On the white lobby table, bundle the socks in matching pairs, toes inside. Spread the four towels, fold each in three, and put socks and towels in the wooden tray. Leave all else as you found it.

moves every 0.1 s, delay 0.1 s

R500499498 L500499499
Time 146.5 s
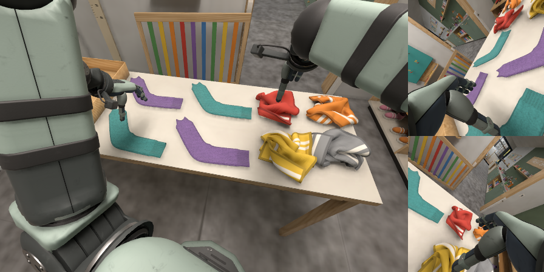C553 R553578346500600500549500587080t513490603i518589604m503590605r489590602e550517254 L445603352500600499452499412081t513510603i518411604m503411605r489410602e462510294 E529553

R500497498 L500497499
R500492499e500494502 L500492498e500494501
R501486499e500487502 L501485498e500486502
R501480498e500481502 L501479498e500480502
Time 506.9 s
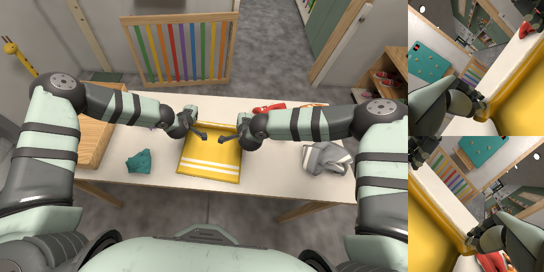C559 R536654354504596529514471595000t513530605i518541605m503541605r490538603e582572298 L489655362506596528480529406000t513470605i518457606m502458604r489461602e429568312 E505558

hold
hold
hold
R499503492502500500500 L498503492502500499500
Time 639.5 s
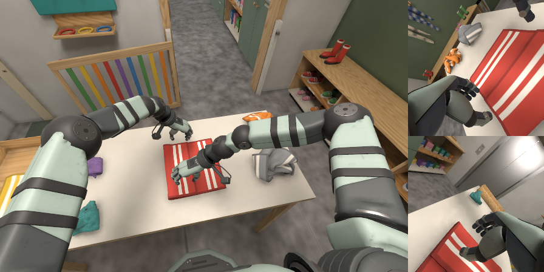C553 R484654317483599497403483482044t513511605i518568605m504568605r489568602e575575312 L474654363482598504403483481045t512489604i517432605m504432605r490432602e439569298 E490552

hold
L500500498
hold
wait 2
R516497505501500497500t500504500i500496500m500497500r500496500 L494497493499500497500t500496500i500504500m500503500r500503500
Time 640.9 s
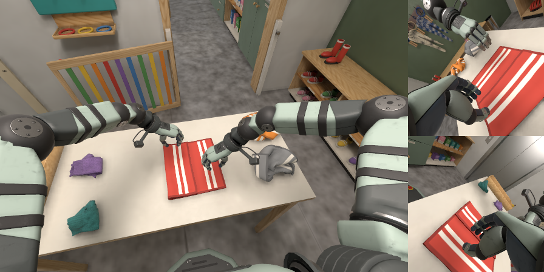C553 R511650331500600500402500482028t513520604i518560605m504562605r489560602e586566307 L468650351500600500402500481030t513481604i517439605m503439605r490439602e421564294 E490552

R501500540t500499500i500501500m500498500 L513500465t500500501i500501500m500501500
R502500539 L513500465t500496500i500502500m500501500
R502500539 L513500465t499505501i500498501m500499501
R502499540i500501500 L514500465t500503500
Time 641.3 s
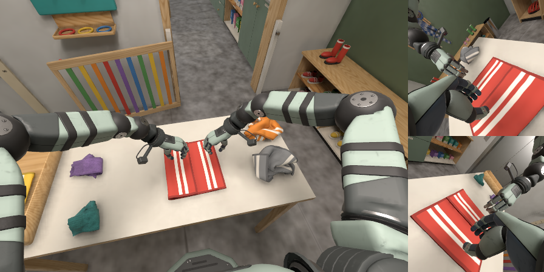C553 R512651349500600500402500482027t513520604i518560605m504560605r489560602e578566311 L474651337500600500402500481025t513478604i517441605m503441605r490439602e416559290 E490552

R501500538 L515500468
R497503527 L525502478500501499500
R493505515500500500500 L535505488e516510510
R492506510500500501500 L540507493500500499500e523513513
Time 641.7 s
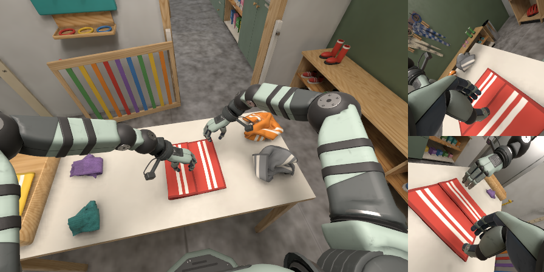C553 R512652363500600500402500482028t513519604i518560605m504560605r489560602e567570315 L484652326500600500402500482029t513481604i518440606m503440606r490439602e415557290 E490552

R491507509 L542507494e526513513
R491507508500500501500 L541506495501500498500e528512512
R491507508500500501500 L541507494e528511510
R490506509 L541507494e529513509
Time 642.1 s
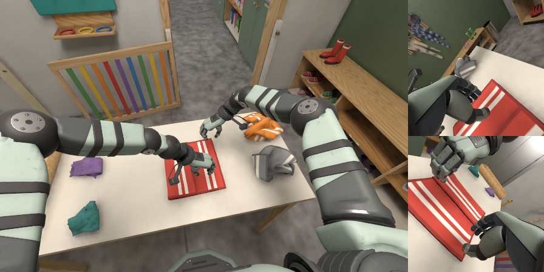C553 R508655367498600499402498481028t513519604i518560605m504560605r489560602e559575316 L501655324502600500402502482029t513481604i518440606m503440606r490439602e425562294 E490552

R491506508500500501500 L537506494500500499500e527512507
R494503504 L523503496
L508501498
hold
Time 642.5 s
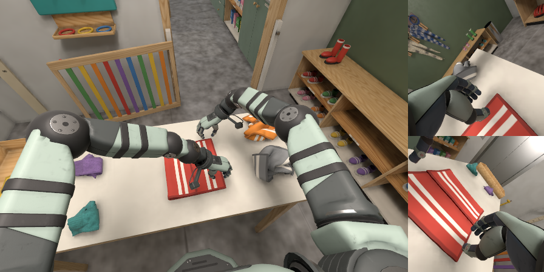C553 R505657370497600499402497481028t513519604i518560605m504560605r489560602e552580316 L514657322503600500402503482029t513481604i518440606m503440606r490439602e436566297 E490552

hold
R500499498 L499499499
hold
R501500498 L500499500
hold
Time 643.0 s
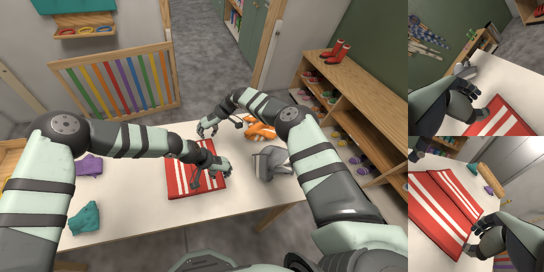C553 R505657370497600499402497481028t513519604i518560605m504560605r489560602e552580316 L514657323503600500402503482029t513481604i518440606m503440606r490439602e436566297 E490552

L499499500
hold
hold
hold
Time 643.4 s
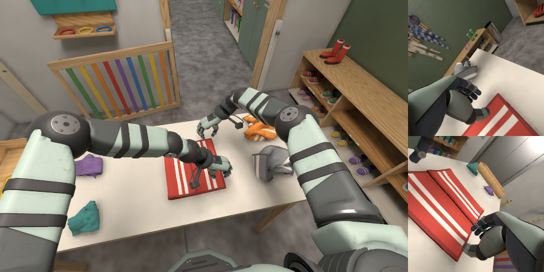C553 R505657370497600499402497481028t513519604i518560605m504560605r489560602e552580316 L514657323503600500402503482029t513481604i518440606m503440606r490439602e436566297 E490552

R500507498 L500507499
R500515498 L500516500
R500519499500499501500 L500520500500499499500
R500518499 L500520500
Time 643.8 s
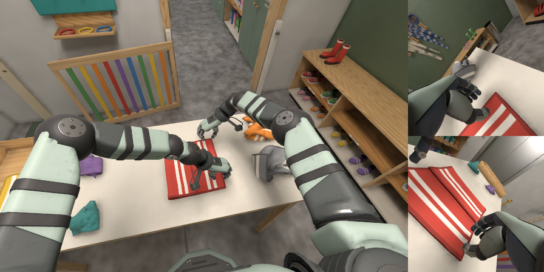C553 R505662370497600499402497481028t513519604i518560605m504560605r489560602e551583316 L514661323503600500402503482029t513481604i518440606m503440606r490439602e437568298 E490552

R500519498 L500520500
R500518498 L501518499501499500500
R500511498500499500500 L500511499
hold
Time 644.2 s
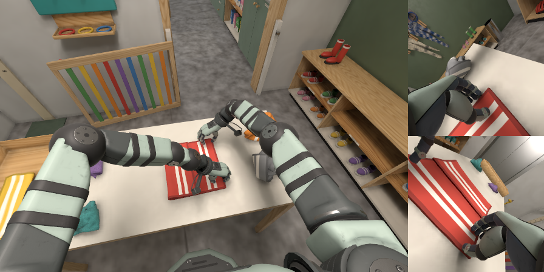C553 R505670371496600499402496480028t513519604i518560605m504560605r489560602e545592314 L514670323504600501402504480029t513481604i518440606m503440606r490439602e439575298 E490552

L499500499500500499500
hold
hold
hold
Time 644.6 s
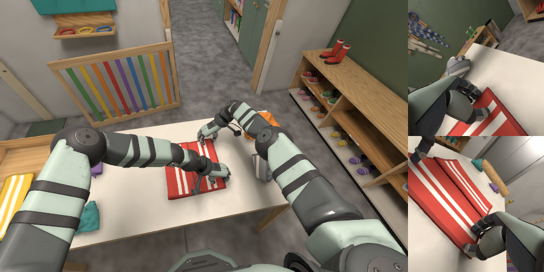C553 R505670371496600499402496480028t513519604i518560605m504560605r489560602e543595313 L514670323505600501402505480029t513481604i518440606m503440606r490439602e439576298 E490552

hold
R500500497 L500500499
R500501497 L500502499
R500502496 L500503499
R500502496 L499503499
R500502496 L499503499
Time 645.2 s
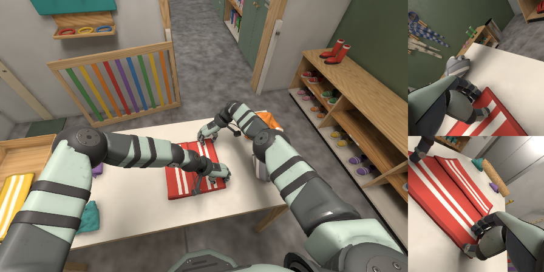C553 R505671371496600499402496479028t513519604i518560605m504560605r489560602e542597313 L514671324505600501402505480029t513481604i518440606m503440606r490439602e439577298 E490552

R500502496 L499503499
R500503496 L500503499
R500504496 L500503499
L499503499
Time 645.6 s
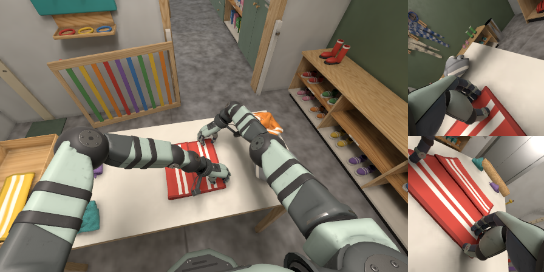C552 R505672372496600499402496480028t513519604i518560605m504560605r489560602e540600312 L514672324505600501402505480029t513481604i518440606m503440606r490439602e439578299 E490552

Rm499500500
Rt500499501
hold
Rt500500501i500499501m500499501r500498500 Lt500499501i500503500m500502500r500502500
Rt500504500i500496500m500496500r500495500 Lt500496501i500506500m500506500r500505500
Rt500505500i500495500m500495500
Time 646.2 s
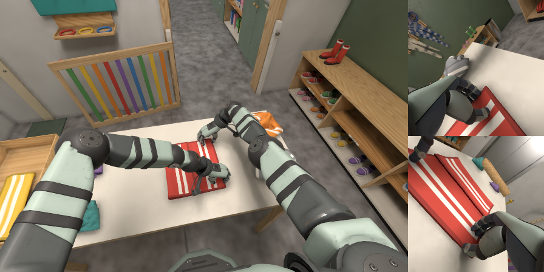C552 R505672372496600500402496480028t513519605i518560605m503560605r489560602e539601312 L514672324505600501402505480029t513481604i517440606m503440605r490440602e440578299 E490552

Ri500494500m500494500r500495500 Lt500494500i500506500m500506500r500505500
Rt500505500i500495500m500495500r500495500 Lt500493500i500506500m500506500r500505500
Rt500500499i500494500m500495500r500495500 Lt500492500i500506500m500506500r500505500
Ri500494500m500495500r500495500 Lt500492499i500507499m500506499r500505500
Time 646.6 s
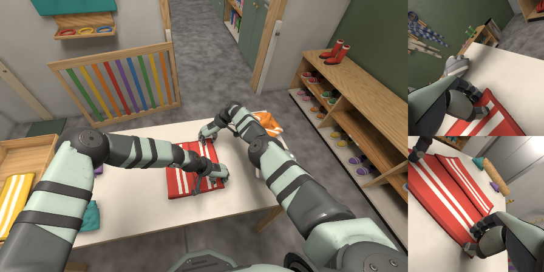C552 R505672372497600500402497480020t513521605i518554606m503554605r489554602e539601312 L514672324504600501402504480019t512479605i517448606m503447606r490446602e440578299 E490552

Ri500494500m500495500r500495500 Lt500491499i500507500m500506500r500505500
Ri500493500m500495500r500495500 Lt500491499i500506500m500506500r500505500
Rt500500501i500493500m500495500r500495500 Li500506499m500505500r500505500
Ri500492499m500495500r500495500 Lt501493500i500507498m500506500r500505500
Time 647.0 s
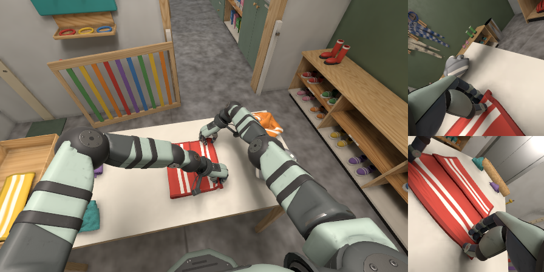C552 R505672372496600500402496480016t513519604i518548606m503548605r489548602e539601312 L514672324505600501402505480005t512471605i517454606m503454606r490452602e440578299 E490552

Ri500492498m500495500r500495500 Lt501498499m500507499r500505500
R502504496m500495500r500495500 Lt501491497m500503498r500506500
Rm500495500r500495500 L499504499t503479492i499512495m501507496r500506500
Rt500508499i499497499m500499499 Lt504468486i498517492m501509495
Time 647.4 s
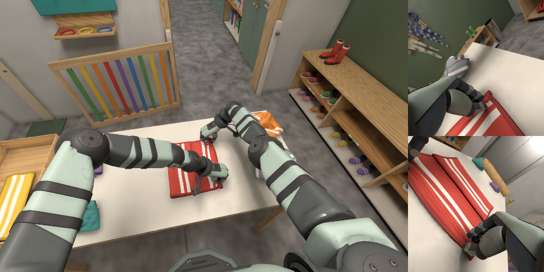C552 R505672372496600500402496480008t513520605i518540605m503542605r489542602e539601312 L514672324505600501402505480002t512472606i518457606m503458606r490458602e440578299 E490552

Rt501519495i498491496m501496498 Lt505465484i497519491m501510495
Rt503529489i498485492m501494496 Lt505466483
Rt504530488i498484491m501493496
Rt504528488 Lt505466483
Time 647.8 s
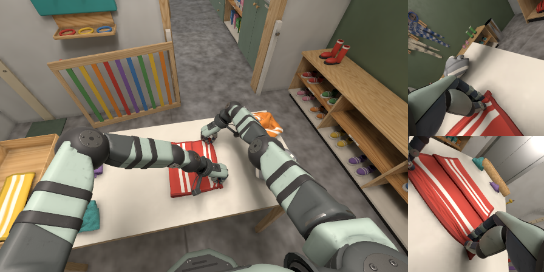C552 R505672372496600500402496480001t512525604i515538604m504539604r489539602e539602312 L514672324505600501402505480000t511470605i518458606m501459606r490462603e440578299 E490552

hold
Rt503528488m499493497
hold
Rm498492496
R500503495t503529487
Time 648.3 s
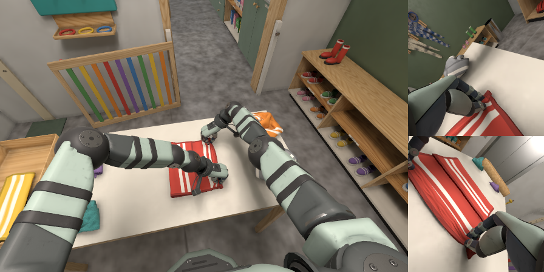C552 R505672372496600500402496480000t513527604i518539604m506539605r489538602e540602311 L514672324505600501402505480000t511470605i518457606m501459606r490462602e440578299 E490552

R499501496500500500500e506492504 L498501499
R498499496m500492496e512482507 L497499499
R498497495501500499500m500492496e512481508 L497497499500500499500i497520490
R496494495501500498500t503529487e508483505 L496494498
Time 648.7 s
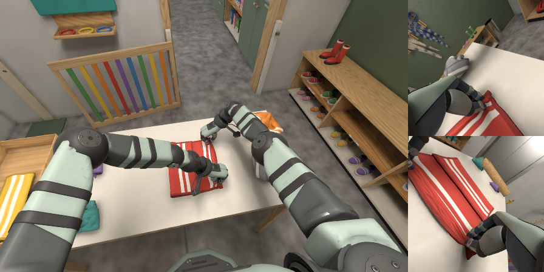C552 R505671372496600500402496480000t513527604i518539604m504538604r489538602e542597313 L514672324505600501402505480000t511469605i518457606m501458606r490462602e439577299 E490552

R491488494502500496500e507477506 L492489497501500497500
R488483493504501495500e505472507 L488484496501500496500
R485480493505500494500e500471504 L485481496501500496500m503510494
R485480493505500493500 L484481495501500495500
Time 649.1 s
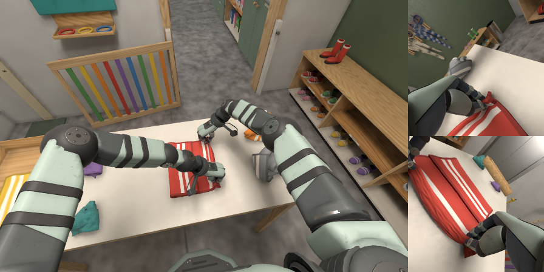C553 R501667370502600504402503480000t514527604i518539605m504538605r489538602e546583316 L510667323509600501402509480000t511469605i519458606m501458606r490462602e432573297 E490552

R485482494505500492500 L484483495501500494500
R485484495505501492500 L484484496501500494500e473497492
R484485494506501492500 L485485496501500493500
R484485494506501491500 L485486496501500493500
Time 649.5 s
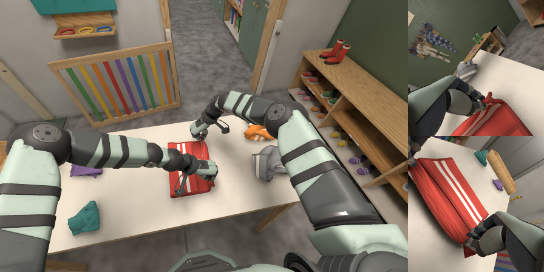C553 R496660369512599510403514481000t514527604i518539605m504538605r489538602e544575316 L505661322516599503403516480000t511469605i519457606m502458606r490462602e424571295 E490552

R483490494506501492500 L483491495502501493500
R482497494506501492500 L481496495502501492500
R482500494506501493500 L481500495501500492500
R482500494505501493500 L482501496501500492500
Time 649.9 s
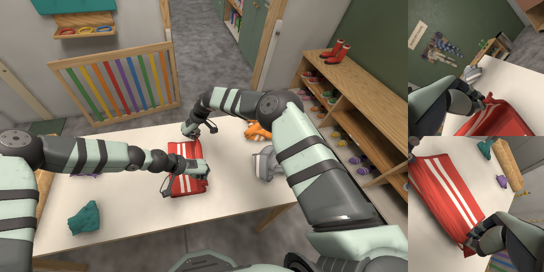C552 R489656367524595519405527484000t514528604i518539605m504538605r489538602e537569315 L498656320526596505406527481000t511469605i519457606m502458606r490462602e413571291 E490552

R489499496503501496500 L489500497501500495500
R497499498m500492496
hold
hold
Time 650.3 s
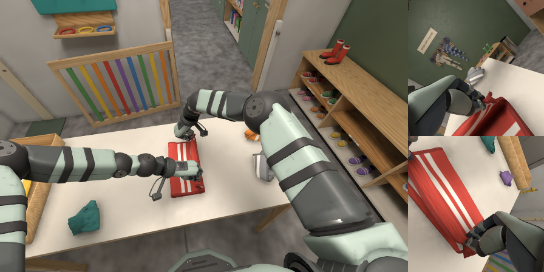C552 R484656366531592523407534487000t514528604i518539605m504538605r489538602e532568314 L493656319534594506408534481000t511469605i519457606m502458606r490462602e408574288 E490552

Rt503529487
hold
Rm501492495 L501500499
hold
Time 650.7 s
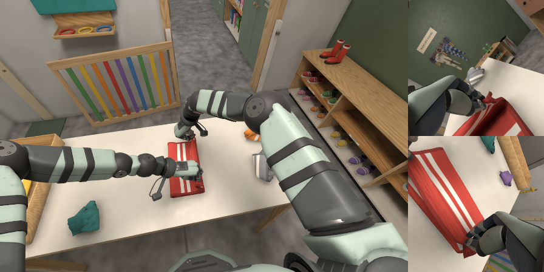C553 R484656366531592523407534487000t514528604i518539605m504538605r489538602e531568314 L493657319533594506408534481000t511469605i519457606m502458606r490462602e407574288 E490552

hold
hold
hold
R497502498502500498500 L496503498501500498500
